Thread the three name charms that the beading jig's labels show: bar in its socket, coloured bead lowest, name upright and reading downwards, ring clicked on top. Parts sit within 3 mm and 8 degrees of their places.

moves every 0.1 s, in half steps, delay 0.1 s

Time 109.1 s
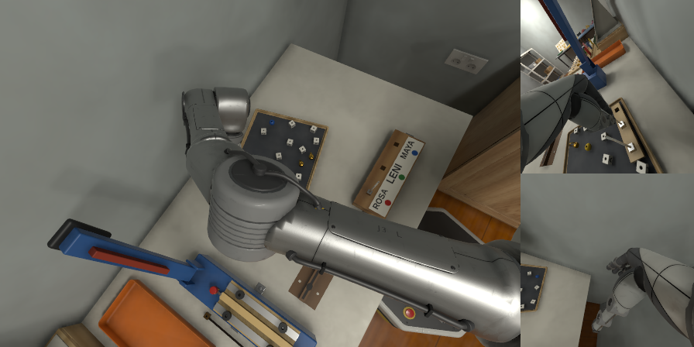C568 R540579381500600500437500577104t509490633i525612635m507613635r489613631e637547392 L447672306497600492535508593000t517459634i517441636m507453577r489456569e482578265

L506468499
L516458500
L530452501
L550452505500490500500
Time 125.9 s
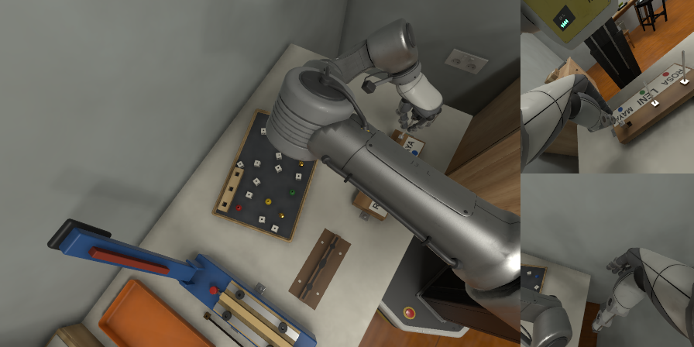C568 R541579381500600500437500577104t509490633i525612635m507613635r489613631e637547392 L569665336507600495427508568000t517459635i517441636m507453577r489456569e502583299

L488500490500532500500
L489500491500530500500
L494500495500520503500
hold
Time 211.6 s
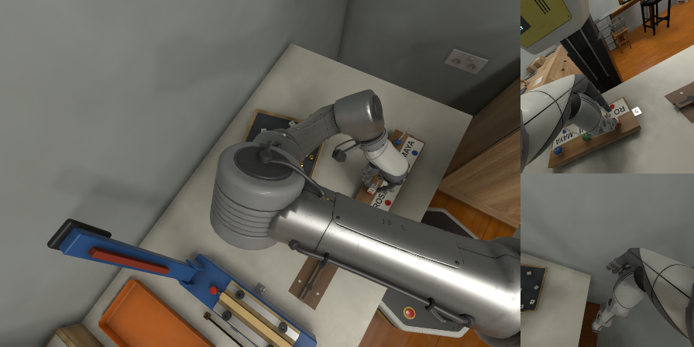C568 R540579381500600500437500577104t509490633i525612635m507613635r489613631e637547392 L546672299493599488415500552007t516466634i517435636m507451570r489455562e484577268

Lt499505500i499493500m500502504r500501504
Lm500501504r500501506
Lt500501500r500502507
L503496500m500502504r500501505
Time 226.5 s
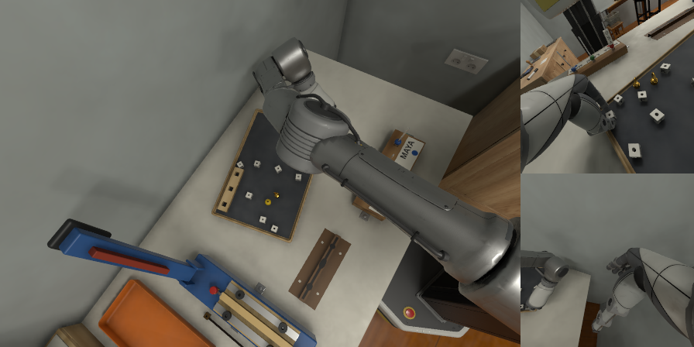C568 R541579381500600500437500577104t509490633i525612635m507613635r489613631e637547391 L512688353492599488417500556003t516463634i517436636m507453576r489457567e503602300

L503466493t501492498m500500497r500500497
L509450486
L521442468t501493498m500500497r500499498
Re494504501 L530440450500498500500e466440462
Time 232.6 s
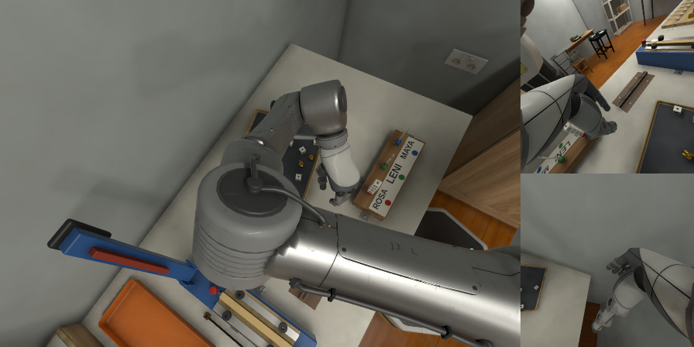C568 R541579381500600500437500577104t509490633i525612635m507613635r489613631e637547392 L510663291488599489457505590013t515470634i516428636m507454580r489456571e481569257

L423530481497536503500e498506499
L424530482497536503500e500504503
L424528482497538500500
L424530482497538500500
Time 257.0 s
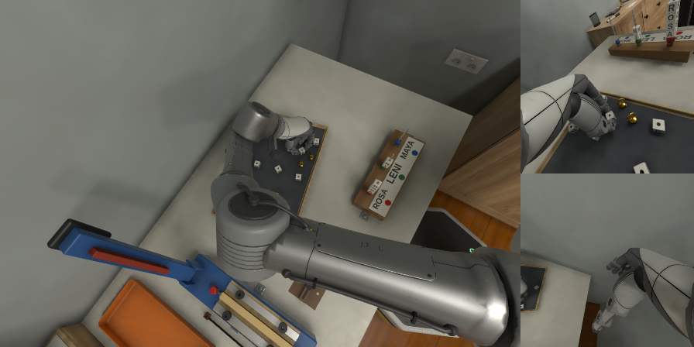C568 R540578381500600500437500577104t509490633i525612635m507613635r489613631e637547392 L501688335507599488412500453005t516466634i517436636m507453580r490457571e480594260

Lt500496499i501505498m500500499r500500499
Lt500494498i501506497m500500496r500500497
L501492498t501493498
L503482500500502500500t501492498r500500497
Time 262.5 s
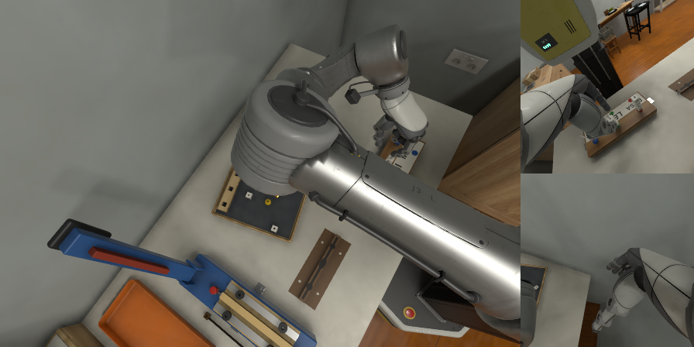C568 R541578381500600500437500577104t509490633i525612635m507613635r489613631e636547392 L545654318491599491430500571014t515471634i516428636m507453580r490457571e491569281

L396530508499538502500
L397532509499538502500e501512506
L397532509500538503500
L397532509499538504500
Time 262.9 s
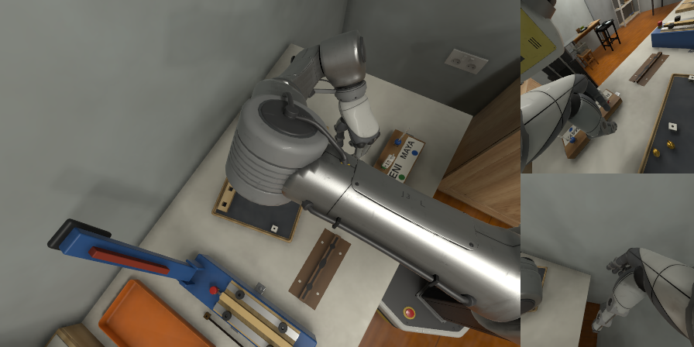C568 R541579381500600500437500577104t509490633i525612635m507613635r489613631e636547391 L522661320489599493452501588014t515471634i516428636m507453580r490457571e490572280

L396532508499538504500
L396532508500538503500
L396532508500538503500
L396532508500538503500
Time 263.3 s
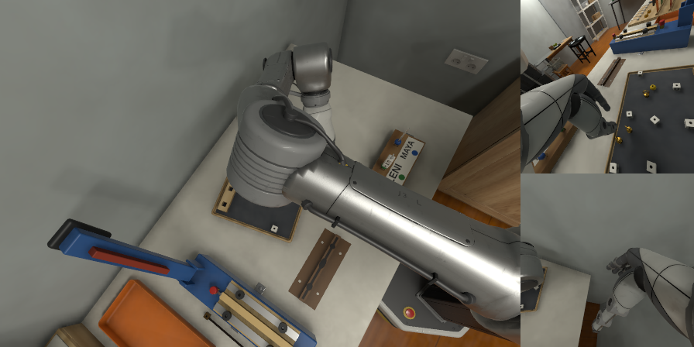C568 R541579381500600500437500577104t509490633i525612635m507613635r489613631e637547392 L499668322488599496479501598014t515471634i516428636m507453580r490457571e489575280

L397532509502538504500
L400532509502538504500
L410534506500538503500
L427536505500538503500
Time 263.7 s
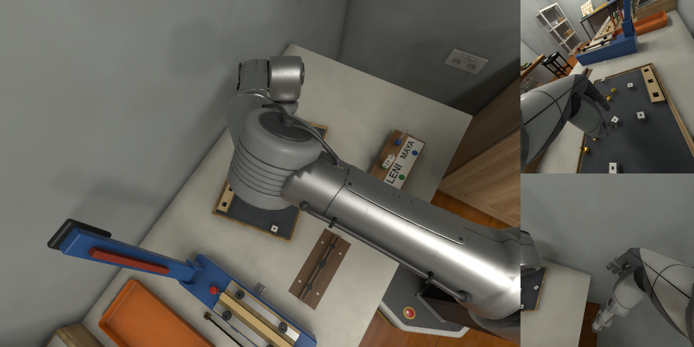C568 R541579381500600500437500577104t509490633i525612635m507613635r489613631e637547391 L477675325487599500506500600014t515471634i516428636m507453580r490457571e489579281

L452536502503534503500
L474530500502528501500
L491518498500518503500
hold
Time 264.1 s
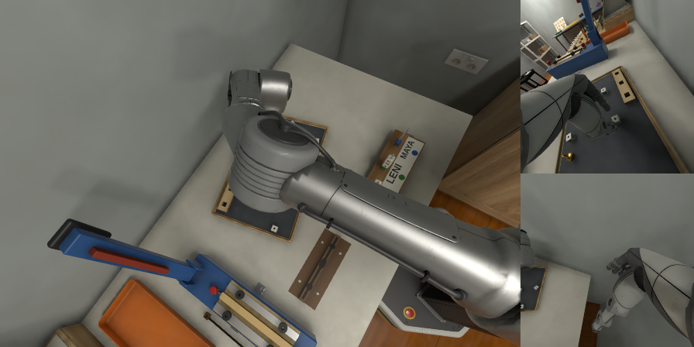C568 R540579381500600500437500577104t509490633i525612635m507613635r489613631e637547391 L467682325487599504529500596014t515471634i516428636m507453580r490457571e489582281

hold
hold
hold
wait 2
L501514498t501496500i500505500
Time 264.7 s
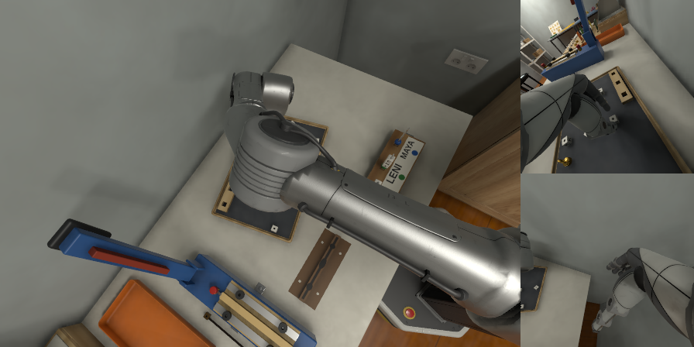C568 R540579381500600500437500577104t509490633i525612635m507613635r489613631e636547391 L467682325486599504530500595014t515471634i516428636m507453580r490457571e489582281

L500528497t501495500i500506500
L500526497t501495500i500507500
L501514498t501495500i501507500e505512509
Lt501496500i501507500e505506509
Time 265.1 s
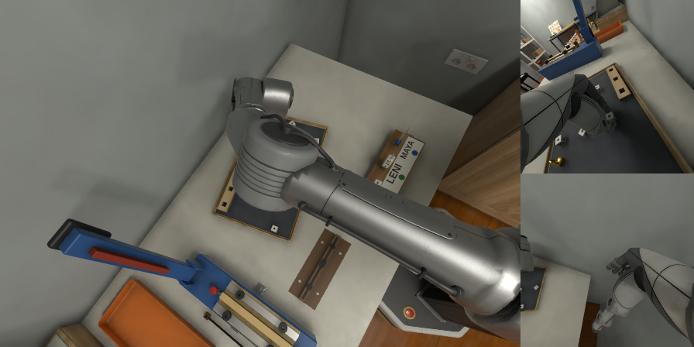C568 R540579381500600500437500577104t509490633i525612635m507613635r489613631e637547392 L467688325487599504530500595005t516465634i517435636m507453580r490457571e489585282

Lt500499499i500503499
Lt501495498i501506497m500500499r500500499
L501498498t501492498i501508497m500500496r500500497
Lt501492498i501507498
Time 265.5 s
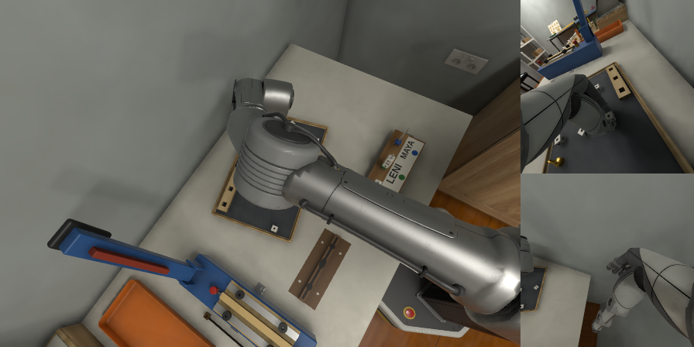C568 R541578381500600500437500577104t509490633i525612635m507613635r489613631e637547391 L467688325486599504530500595004t516465634i517437635m507453579r490457570e489585282

Lt501492498r500500497
Lt501493498m500500497r500500497
L501492498m500500497r500500497
L503482500500498500500
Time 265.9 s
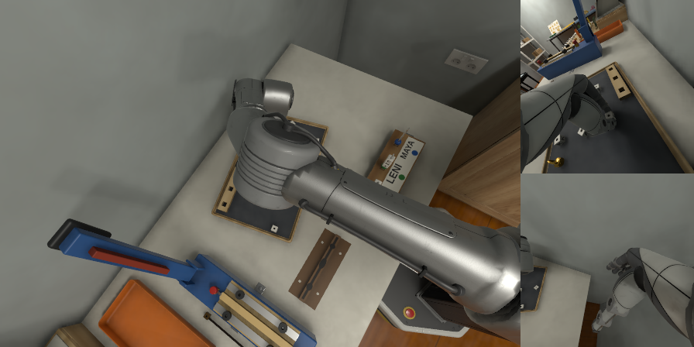C568 R541579381500600500437500577104t509490633i525612635m507613635r489613631e636547391 L467688325486599504530500595004t516465634i517437636m507453574r490457566e489585282

L508466499500490500500m500500497r500499497
L518452497500480500500
L543446494500472500500m500500497
L568446493500468500500m500499497r499499498
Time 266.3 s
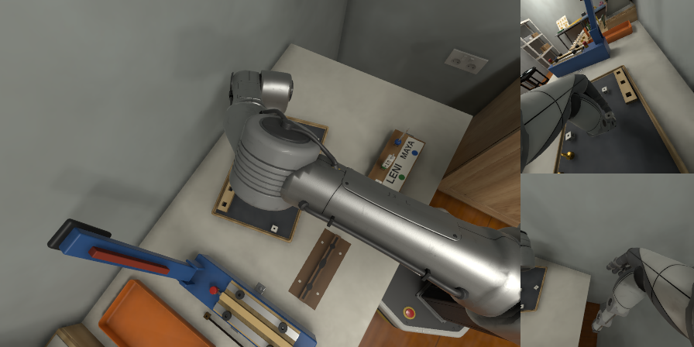C568 R540579381500600500437500577104t509490633i525612635m507613635r489613631e637547391 L471679325486599502517500599004t516465634i517437636m507453572r490456563e489580281

L584454491500468500500
L593464490498468499500
L594470492498466499500
L596472490500466497500
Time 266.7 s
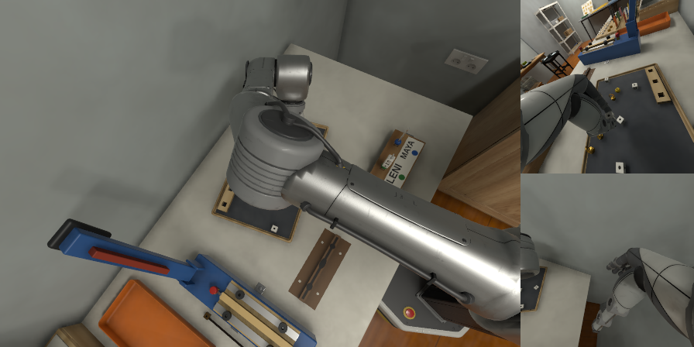C568 R541578381500600500437500577104t509490633i525612635m507613635r489613631e636548391 L490670323485599499493500600004t516465634i517437636m507452569r489455562e489575280

L594472489500466497500e505490507
L594470489498466499500
L596470490498466499500
L597472491500466497500
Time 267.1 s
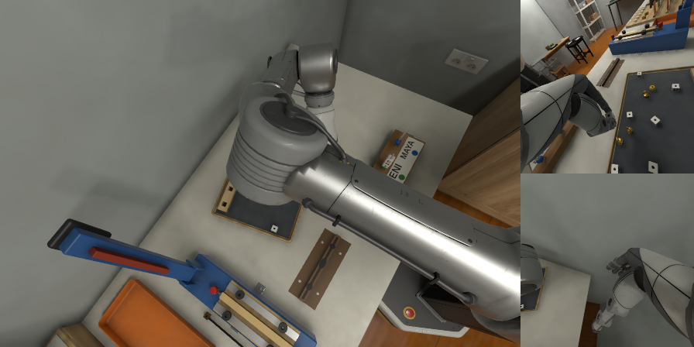C568 R541579381500600500437500577104t509490633i525612635m507613635r489613631e636547392 L510664321486599495468500595004t516465634i517437636m507452569r489455562e490572281

L596472490500466497500
L594472489501466498500
L594472489501466498500
L597472489500466497500
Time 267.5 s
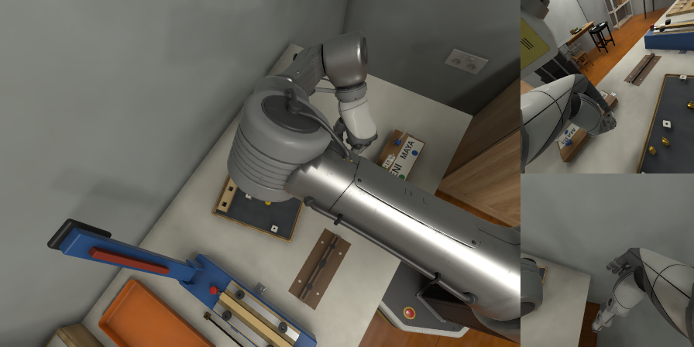C568 R541579381500600500437500577104t509490633i525612635m507613635r489613631e636547392 L531658319487599493445499584004t516465634i517437636m507452569r489455562e491570281

L597474489500466497500e506492508
L596478490500466497500e510494513
L587488491500466497500e507500511
L575500494500466497500
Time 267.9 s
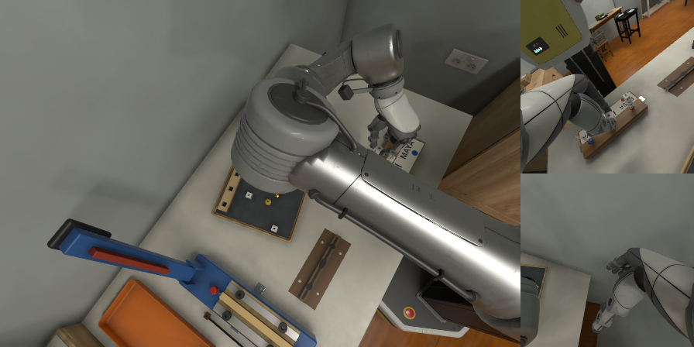C568 R541579381500600500437500577104t509490633i525612635m507613635r489613631e636547392 L551654317490599489426500568004t516465634i517437636m507452569r489455562e493568283

L549512494501470498500
L524518496501476498500
L510512498500486497500
L504504498501494498500
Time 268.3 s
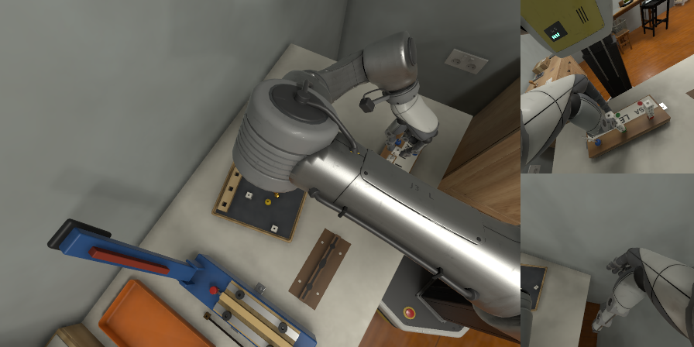C568 R541579381500600500437500577104t509490633i525612635m507613635r489613631e636547392 L557656316492599487416500554004t516465634i517437636m507452569r489455562e492570283

L501500498501498498500
hold
hold
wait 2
L501502498
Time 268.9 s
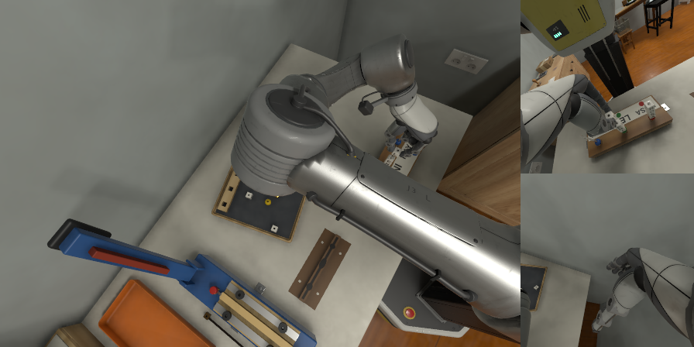C568 R541579381500600500437500577104t509490633i525612635m507613635r489613631e636547391 L557657316493599488415500553004t516465634i517437636m507452569r489455562e492570283

L500506497
L500510497
L501510498
L501506498
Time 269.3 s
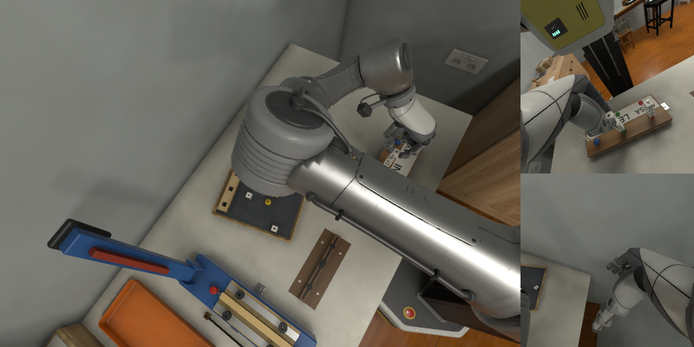C568 R541579381500600500437500577104t509490633i525612635m507613635r489613631e636547391 L557659316493599488415501553004t516465634i517437636m507452569r489455562e492571283

L501502498
hold
hold
hold
L501512498t501497499i501504499
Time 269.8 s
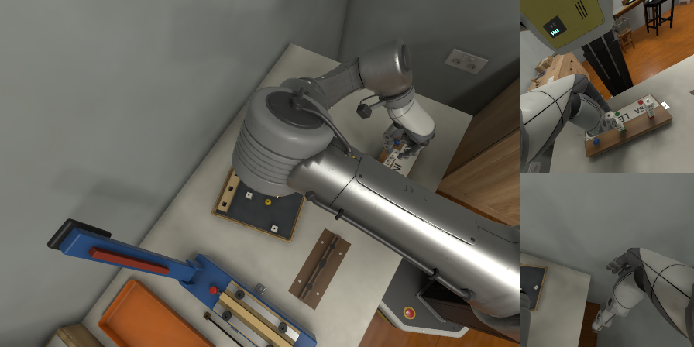C568 R541579381500600500437500577104t509490633i525612635m507613635r489613631e636547392 L557659316493599488415500553004t516465634i517437636m507452569r489455562e492572283

L501524498t500501500i500501500
L501522498i500499500
L501514498
L501506498t500501500i500499500
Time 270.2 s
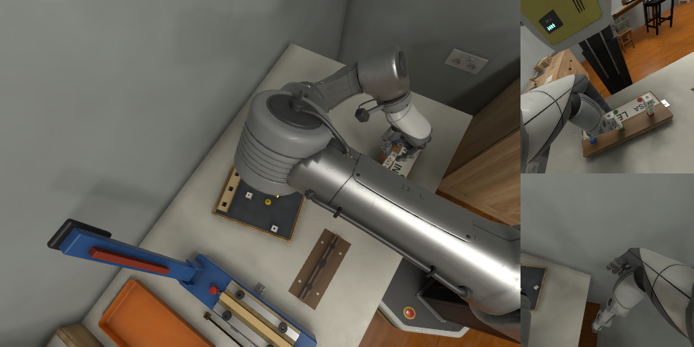C568 R541579381500600500437500577104t509490633i525612635m507613635r489613631e636547392 L557664316493599488415501553007t516466634i517436636m507452569r489455562e492575284

Li500498500
Lt499505500i499494500m500500501
Lt499505500i499493500m500502504r500501504
Lm500501504r500501506
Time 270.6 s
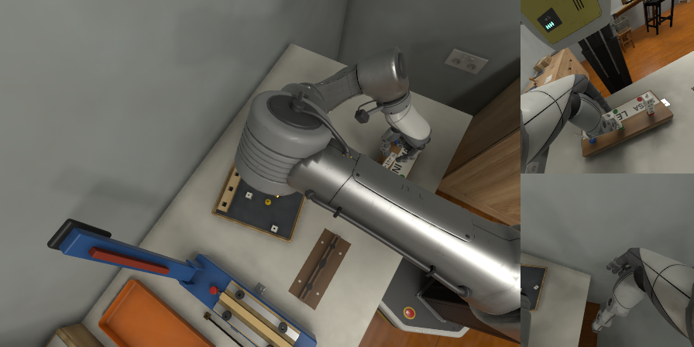C568 R541579381500600500437500577104t509490633i525612635m507613635r489613631e636547391 L557664316493599488415500553013t515470634i516431636m507452571r489455562e492575284

Lt500501500m500503505
L501496498t500499500m500502504r501501506
L501482498i500500499m500501504
L498464499500502500500
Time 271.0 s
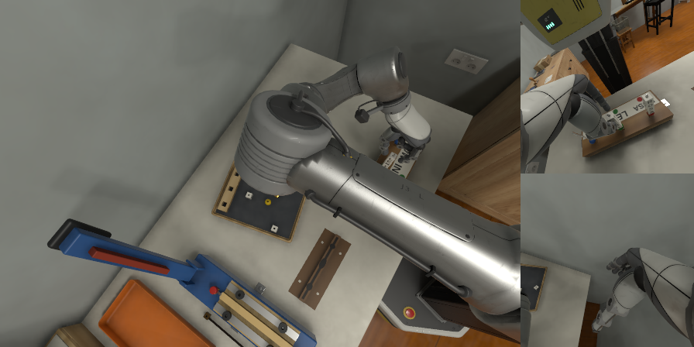C568 R541579381500600500437500577104t509490633i525612635m507613635r489613631e636547391 L557662316493599488415501553013t515471634i516428636m507455576r489457570e492574284

L484448500500506500500m499500502r500500501
L464446499500510500500m499499502
L439474502500512500500
L417508504500514500500
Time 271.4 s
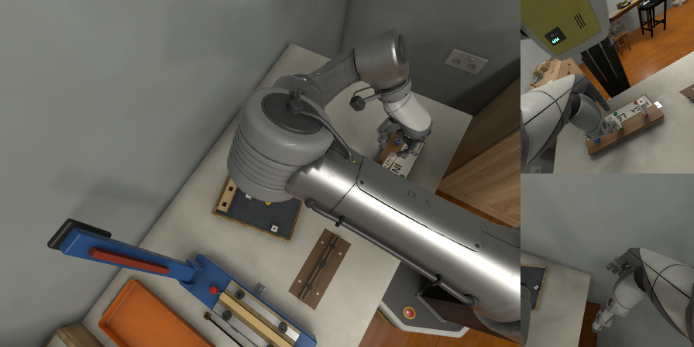C568 R541578381500600500437500577104t509490633i525612635m507613635r489613631e636547392 L549653317492599489419500559013t515470634i516428635m507454579r489457571e490569279

L407526504499516502500m500499502
L407532504500518503500
L411534505500518503500
L412534503500516503500e496518499
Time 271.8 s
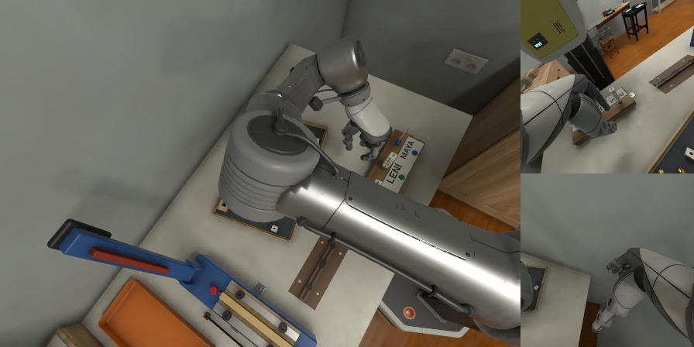C568 R540579381500600500437500577104t509490633i525612635m507613635r489613631e636547392 L529660318491599490427501568014t515470634i516428635m507453580r489457571e487573275

L412534503500516503500e497520503
L411536505500516503500e497524503
L410536506500518503500e499528507
L411536505499518502500e503526513
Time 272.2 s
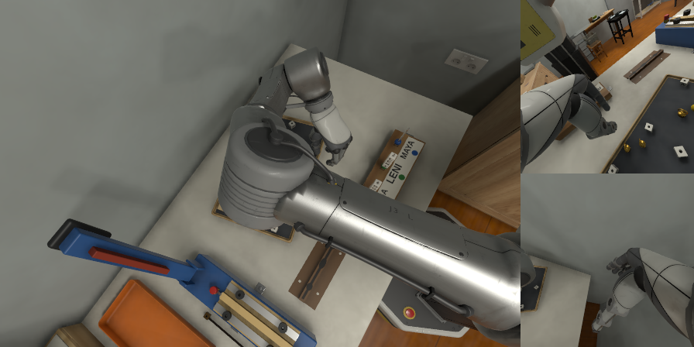C568 R541579381500600500437500577104t509490633i525612635m507613635r489613631e637547392 L509667319490599491435500576014t515470634i516428635m507453580r489457571e486577274

L411536505500516503500
L411536505500516503500
L421538502500518503500
L433540503500518503500
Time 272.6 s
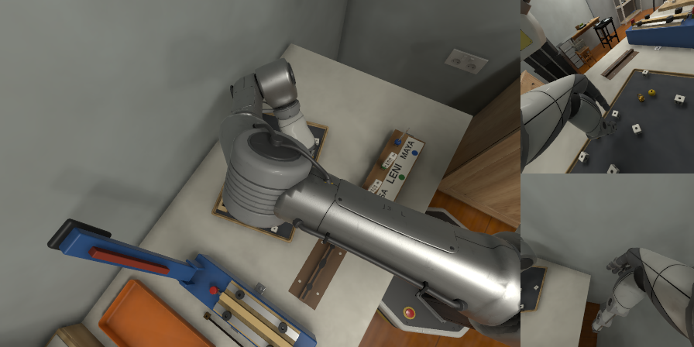C568 R540579381500600500437500577104t509490633i525612635m507613635r489613631e637547392 L490675320489599492445501584014t515470634i516428635m507453580r489457571e486583276

L456538503500516503500
L479532501502512501500
L493520499
L500506497500502503500
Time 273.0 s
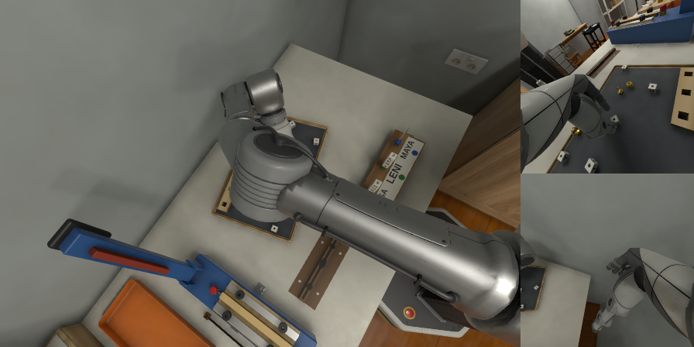C568 R540579381500600500437500577104t509490633i525612635m507613635r489613631e637547392 L483682321489599493452501588014t515470634i516428635m507453580r489457571e487588278

hold
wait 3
L503498500
hold
hold
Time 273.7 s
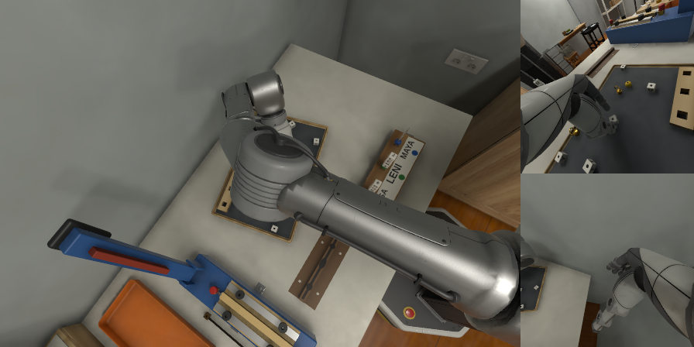C568 R541579381500600500437500577104t509490633i525612635m507613635r489613631e637547392 L483683321488599493453500588014t515470634i516428635m507453580r489457571e487588279

hold
L504514498t501497500i500502500
L504528498t501495500i500504500
L503526497
L503514497t501496500i500504500
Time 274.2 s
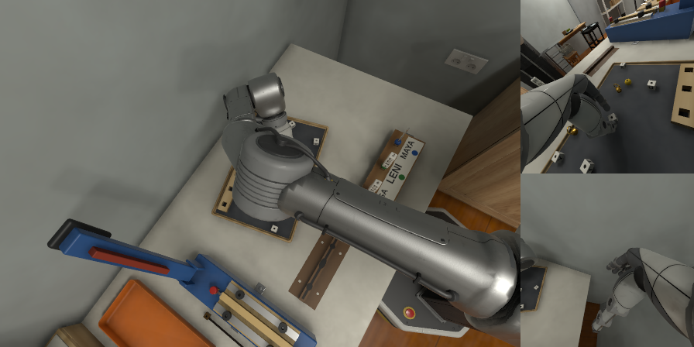C568 R541579381500600500437500577104t509490633i525612635m507613635r489613631e637547392 L483687321488599493453500588009t516467634i517430635m507453580r489457571e488591280

Lt500496500i500504500
L503500500i500504500
Lt500496500i500504500
Lt500499499i500502499
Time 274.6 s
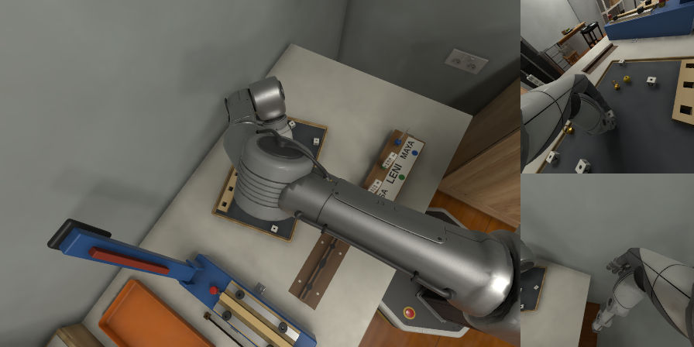C568 R541578381500600500437500577104t509490633i525612635m507613635r489613631e637547392 L483688320488599493453500588004t516464634i517433636m507453580r489457571e488592280

Lt500494498i501506498m500500498r500500498
L501498498t500493498m500500496r500500497
L501496498t501493498r500500497
L501490498t501493498m500500497r500500497
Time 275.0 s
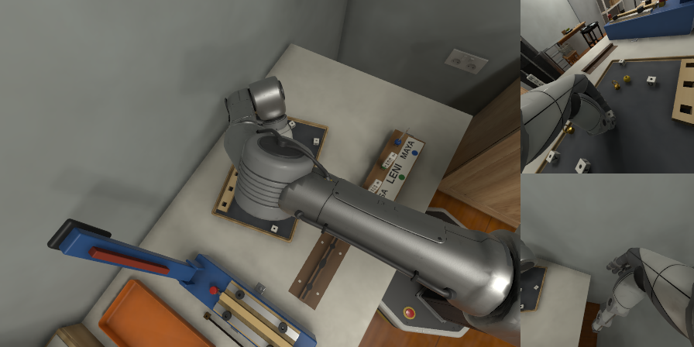C568 R540579381500600500437500577104t509490633i525612635m507613635r489613631e637547392 L483688320488599493453500588003t516463634i517435635m507453578r489457569e488592280

L504482498502498501500t500494498m500500497r500500497
L508466499500494500500t500494498i501506498m500500497r500500497
L517452501500492500500t500494498m500500497r500500497
L542446506500490500500t500494498m500500497r500499497
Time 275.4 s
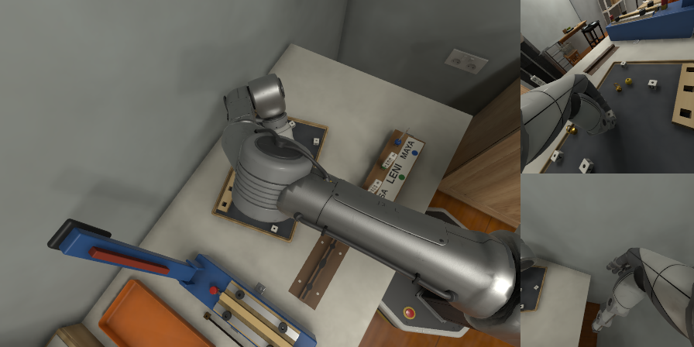C568 R540579381500600500437500577104t509490633i525612635m507613635r489613631e637547392 L484683321488599493450500587003t516463634i517435635m507453574r489457565e487587278

L568446509500486500500
L588452512498486499500t500494499m500500497e508474512
L598460515498486499500t500494499m500499497r500499499e512476517
L604464515498486499500
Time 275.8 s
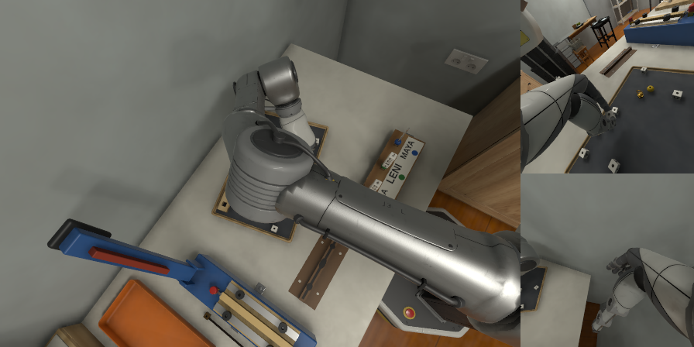C568 R541578381500600500437500577104t509490633i525612635m507613635r489613631e637547392 L499672323488599492442500582003t516463634i517435635m507453571r489456563e488580279

L604466515500484500500
L604466515501484498500
L604466515500486497500
L604468515500486497500
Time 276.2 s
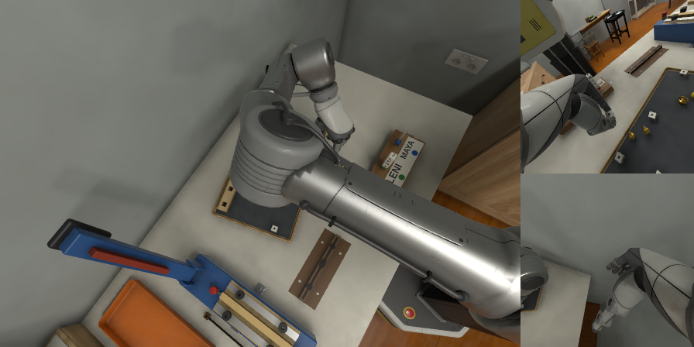C568 R541579381500600500437500577104t509490633i525612635m507613635r489613631e636547392 L521665327489599491433499575004t516463634i517435635m507452569r489455562e491576283

L604468515500484497500
L604466515500484497500e525486533
L604468515501486498500
L607470515500486500500
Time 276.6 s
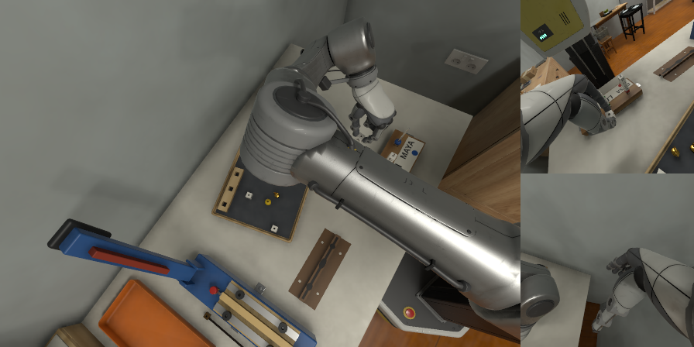C568 R541579381500600500437500577104t509490633i525612635m507613635r489613631e636547392 L544658330490599489426500567004t516463634i517435635m507452569r489455562e496573290

L604474515500484497500
L592486513501484498500
L575500509501486498500
L549512506501488498500
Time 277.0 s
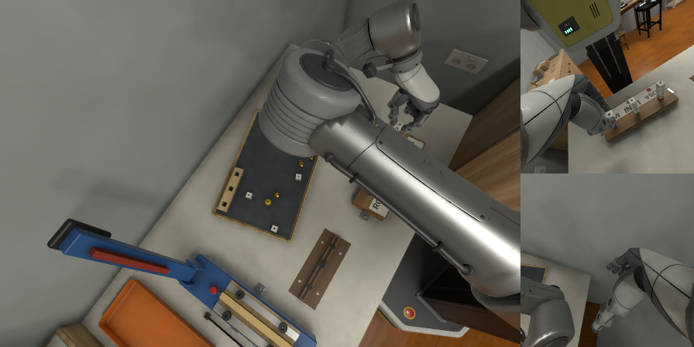C568 R541578381500600500437500577104t509490633i525612635m507613635r489613631e636547392 L564654334491599488419499558004t516463634i517435635m507452569r489455562e502572298

L523518503501490498500
L508512499501494498500
hold
hold
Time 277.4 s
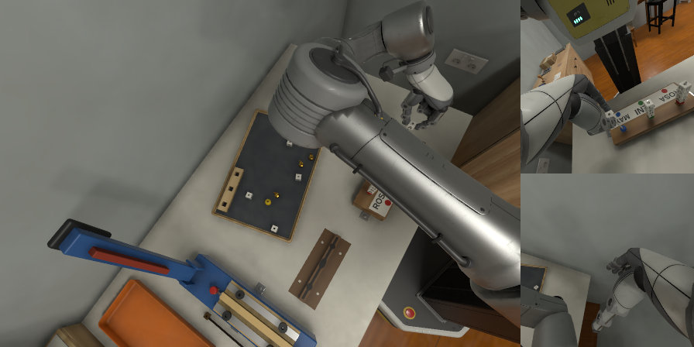C568 R541579381500600500437500577104t509490633i525612635m507613635r489613631e636547392 L569657334492599488416500554004t516463634i517435635m507452569r489455562e503574299

hold
hold
hold
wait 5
L500502497500498500500
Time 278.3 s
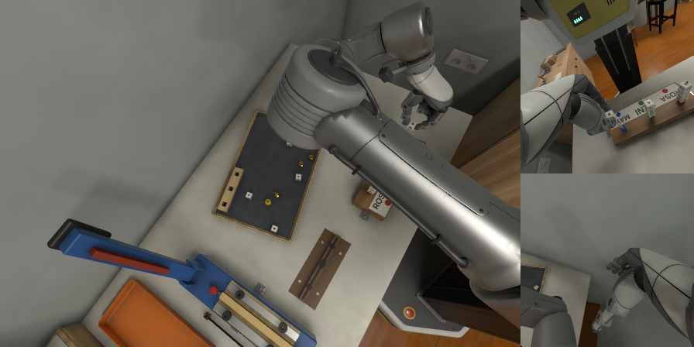C568 R541579381500600500437500577104t509490633i525612635m507613635r489613631e637547392 L569657334492599488416500554004t516463634i517435635m507452569r489455562e503574299

L498506499t501493498i500505499r500499500
L498510499
L501512498
hold
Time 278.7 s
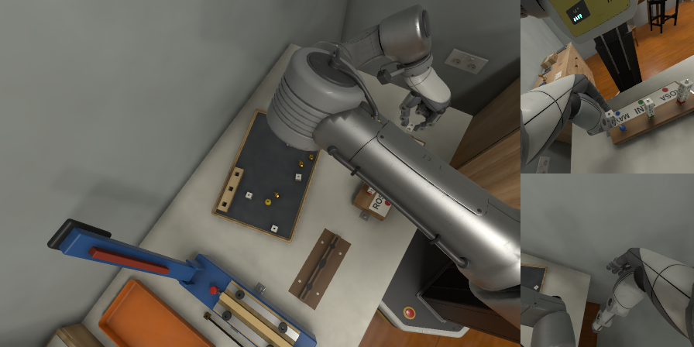C568 R541579381500600500437500577104t509490633i525612635m507613635r489613631e636547392 L569659335493599488415500553003t516462634i517434635m507452569r489454562e503575299

hold
L500498497
hold
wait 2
L501544498t500497499i500503499
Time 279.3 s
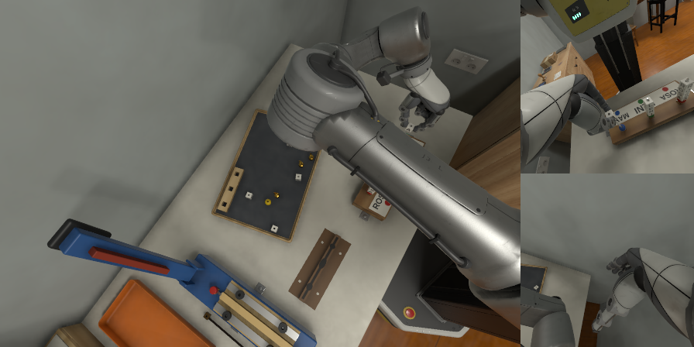C568 R541579381500600500437500577104t509490633i525612635m507613635r489613631e636547392 L569659335492599488415500553003t516462634i517434635m507452569r489454562e503576299

L501586498t500501500i500501500
L500584497i500499500
L500554497
L503526497t500501500i500499500
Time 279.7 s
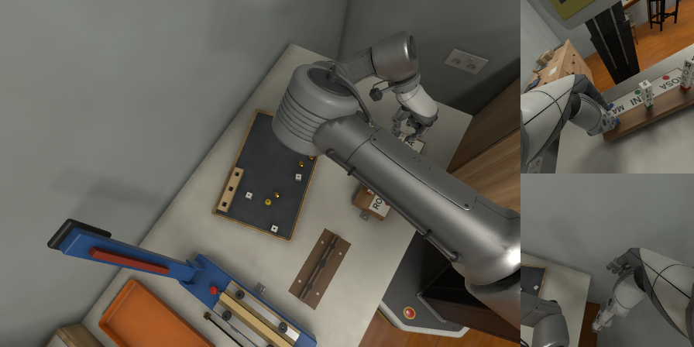C568 R541579381500600500437500577104t509490633i525612635m507613635r489613631e636547392 L569675335493599487415500553005t516464634i517433636m507452569r489454562e504586302

Li500498500
Lt499505500i499495500m500500501
Lt499506500m500501505r500502504
Li499498500m500500505r500502506
